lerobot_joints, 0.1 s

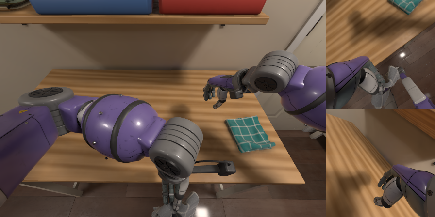R joints 74 59 -54 121 55 -67 31, 490 -180 942, 0 0 -100, 91 42 0, 29, tips 15 25 124, 21 69 125, 4 69 125, -12 69 122. L joints 91 15 -91 133 73 -98 115, 186 -35 903, -68 2 -73, -73 3 68, 0, tips 12 -36 124, 20 -49 125, 3 -51 126, -13 -47 122. Torso joints 440. Base. Head 0 52. Camera 158 0 1317, 62 0 -78, 0 -100 0
{"right_j1.pos": 73.9, "right_j2.pos": 59.5, "right_j3.pos": -53.6, "right_j4.pos": 120.5, "right_j5.pos": 54.6, "right_j6.pos": -66.7, "right_j7.pos": 30.9, "right_grip.pos": 30, "right_thumb_x.pos": 15.0, "right_thumb_y.pos": 24.6, "right_thumb_z.pos": 124.3, "right_index_x.pos": 21.0, "right_index_y.pos": 68.9, "right_index_z.pos": 125.3, "right_middle_x.pos": 3.7, "right_middle_y.pos": 68.9, "right_middle_z.pos": 125.2, "right_ring_x.pos": -12.1, "right_ring_y.pos": 69.3, "right_ring_z.pos": 121.5, "left_j1.pos": 90.6, "left_j2.pos": 15.4, "left_j3.pos": -91.0, "left_j4.pos": 133.2, "left_j5.pos": 72.9, "left_j6.pos": -97.8, "left_j7.pos": 114.9, "left_grip.pos": 0, "left_thumb_x.pos": 12.5, "left_thumb_y.pos": -36.3, "left_thumb_z.pos": 124.4, "left_index_x.pos": 20.1, "left_index_y.pos": -49.4, "left_index_z.pos": 125.3, "left_middle_x.pos": 2.7, "left_middle_y.pos": -50.6, "left_middle_z.pos": 125.9, "left_ring_x.pos": -12.7, "left_ring_y.pos": -47.3, "left_ring_z.pos": 121.9, "t1.pos": 439.7, "forward.pos": 0.0, "left.pos": 0.0, "turn_left.pos": 0.0, "pan.pos": 0.1, "tilt.pos": 51.5}

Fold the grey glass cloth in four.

{"right_j1.pos": 73.9, "right_j2.pos": 59.4, "right_j3.pos": -53.6, "right_j4.pos": 120.5, "right_j5.pos": 54.6, "right_j6.pos": -66.8, "right_j7.pos": 30.9, "right_grip.pos": 30, "right_thumb_x.pos": 15.0, "right_thumb_y.pos": 24.8, "right_thumb_z.pos": 123.7, "right_index_x.pos": 20.9, "right_index_y.pos": 69.1, "right_index_z.pos": 125.2, "right_middle_x.pos": 3.7, "right_middle_y.pos": 68.8, "right_middle_z.pos": 125.2, "right_ring_x.pos": -12.1, "right_ring_y.pos": 69.8, "right_ring_z.pos": 121.7, "left_j1.pos": 88.3, "left_j2.pos": 15.2, "left_j3.pos": -93.8, "left_j4.pos": 132.8, "left_j5.pos": 68.9, "left_j6.pos": -96.8, "left_j7.pos": 116.5, "left_grip.pos": 0, "left_thumb_x.pos": 19.0, "left_thumb_y.pos": -66.3, "left_thumb_z.pos": 111.0, "left_index_x.pos": 19.3, "left_index_y.pos": -31.7, "left_index_z.pos": 117.5, "left_middle_x.pos": 4.4, "left_middle_y.pos": -42.0, "left_middle_z.pos": 120.9, "left_ring_x.pos": -12.6, "left_ring_y.pos": -47.7, "left_ring_z.pos": 121.6, "t1.pos": 439.7, "forward.pos": 0.0, "left.pos": 0.1, "turn_left.pos": 0.0, "pan.pos": 0.0, "tilt.pos": 51.5}
